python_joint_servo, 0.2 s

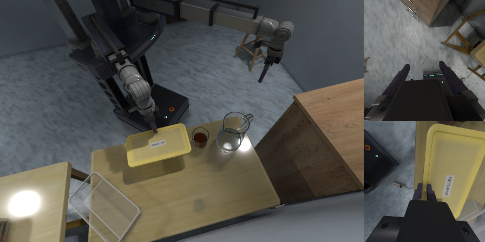R joints 26 25 25 -2 -84 -70, 476 -385 121, 8 -8 -99, 70 -71 12, 12. L joints 0 155 187 0 -90 0, 793 170 120, 0 0 -100, 0 -100 0, 80. Torso joints 600. Camera 803 -603 795, -31 40 -86, 85 52 -6
right.servo_j([0.448, 0.025, 0.025, -0.041, -1.459, -1.225])
right.gripper.move(0.012)
left.servo_j([0.000, 0.155, 0.187, -0.001, -1.571, 0.000])
left.gripper.move(0.080)
torso.move(0.600)

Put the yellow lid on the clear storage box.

right.servo_j([0.461, 0.027, 0.027, -0.043, -1.460, -1.211])
right.gripper.move(0.000)
